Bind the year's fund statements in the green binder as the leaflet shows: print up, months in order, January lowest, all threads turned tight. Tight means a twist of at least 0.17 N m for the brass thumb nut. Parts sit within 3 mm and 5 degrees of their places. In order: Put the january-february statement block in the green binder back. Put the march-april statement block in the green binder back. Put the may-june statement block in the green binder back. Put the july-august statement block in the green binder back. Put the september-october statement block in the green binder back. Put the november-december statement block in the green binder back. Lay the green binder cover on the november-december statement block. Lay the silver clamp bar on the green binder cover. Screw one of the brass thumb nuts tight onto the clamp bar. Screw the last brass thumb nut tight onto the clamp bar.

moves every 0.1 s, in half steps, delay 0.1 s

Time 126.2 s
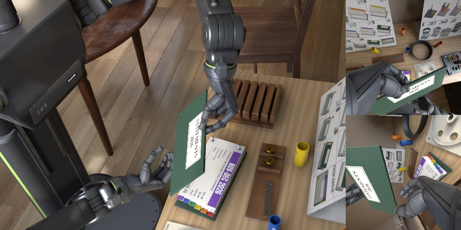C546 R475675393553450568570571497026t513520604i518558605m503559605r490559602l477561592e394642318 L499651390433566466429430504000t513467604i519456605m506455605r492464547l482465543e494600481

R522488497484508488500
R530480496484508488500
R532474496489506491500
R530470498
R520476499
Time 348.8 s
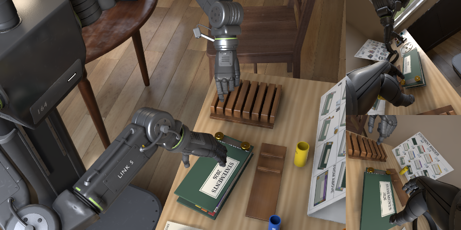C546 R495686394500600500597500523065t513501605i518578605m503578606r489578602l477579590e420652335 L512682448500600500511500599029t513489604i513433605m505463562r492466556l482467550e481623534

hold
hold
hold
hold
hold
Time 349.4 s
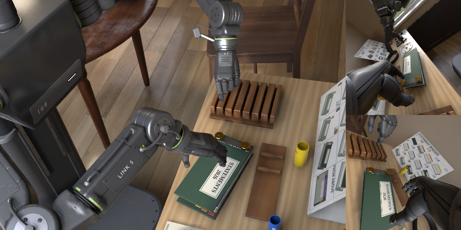C546 R495686394500600500597500523065t513501605i518578605m503578606r489578602l477579590e420652335 L512682448500600500511500599029t513489604i513433605m505463562r492466556l482467550e481623534

done
